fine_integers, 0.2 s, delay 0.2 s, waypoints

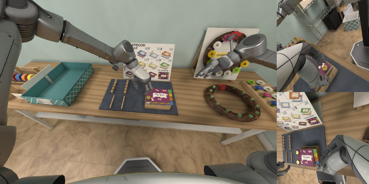R 544 -376 236, -38 86 -35, 57 -8 -82, 5, tips 16 35 135, 17 66 135, 7 47 80, -11 44 71. L 510 -45 160, 0 0 -100, 55 84 0, 43, tips 14 -21 134, 26 -80 136, 7 -80 135, -11 -43 71. Base. Head -3 48. Camera 134 -8 566, 67 -3 -75, -5 -100 0
54431,-37555,23579,-17221,-8637,-610,494,1602,3545,13465,1665,6607,13538,664,4710,7991,-1071,4362,7120,51011,-4482,16036,8926,30073,13,4262,1376,-2121,13399,2552,-7972,13581,697,-8032,13532,-1064,-4311,7143,0,0,0,-518,8375

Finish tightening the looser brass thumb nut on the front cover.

54471,-37515,23547,-17260,-8629,-537,628,1611,3545,13469,1730,6713,13517,663,4724,7915,-1069,4362,7129,52424,3456,20536,8708,30171,-50,4289,1393,-2139,13399,2549,-7980,13579,694,-8041,13528,-1061,-4314,7073,-6,-23,-2,-484,8350
